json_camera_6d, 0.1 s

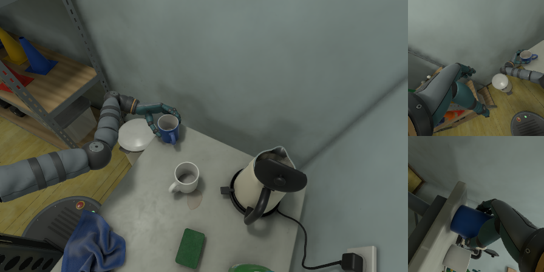R -141 -32 788, 61 79 -1, 72 -55 43, 76, tips 15 3 124, 21 94 125, 4 94 125, -12 94 122, -28 92 108. L -470 -229 355, -7 54 84, -44 73 -52, 96, tips 15 12 123, 21 -106 124, 4 -106 125, -13 -107 122, -28 -104 102. Camera 707, 7 -54 -84
{"right": {"position": [-0.141, -0.032, 0.788], "rotation": [-0.332, 0.270, 0.904, 0.717, -0.551, 0.428], "gripper": 0.076, "thumb": [0.015, 0.003, 0.124], "index": [0.021, 0.094, 0.125], "middle": [0.004, 0.094, 0.125], "ring": [-0.012, 0.094, 0.122], "little": [-0.028, 0.092, 0.108]}, "left": {"position": [-0.470, -0.229, 0.355], "rotation": [0.893, 0.408, -0.188, -0.444, 0.733, -0.516], "gripper": 0.096, "thumb": [0.015, 0.012, 0.123], "index": [0.021, -0.106, 0.124], "middle": [0.004, -0.106, 0.125], "ring": [-0.013, -0.107, 0.122], "little": [-0.028, -0.104, 0.102]}}

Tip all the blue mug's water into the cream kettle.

{"right": {"position": [-0.141, -0.032, 0.788], "rotation": [-0.333, 0.270, 0.904, 0.717, -0.551, 0.428], "gripper": 0.093, "thumb": [0.015, -0.008, 0.123], "index": [0.021, 0.103, 0.125], "middle": [0.004, 0.104, 0.125], "ring": [-0.012, 0.103, 0.122], "little": [-0.028, 0.100, 0.104]}, "left": {"position": [-0.470, -0.229, 0.355], "rotation": [0.893, 0.408, -0.189, -0.444, 0.734, -0.515], "gripper": 0.096, "thumb": [0.015, 0.012, 0.123], "index": [0.021, -0.106, 0.124], "middle": [0.004, -0.106, 0.125], "ring": [-0.013, -0.107, 0.122], "little": [-0.028, -0.104, 0.102]}}
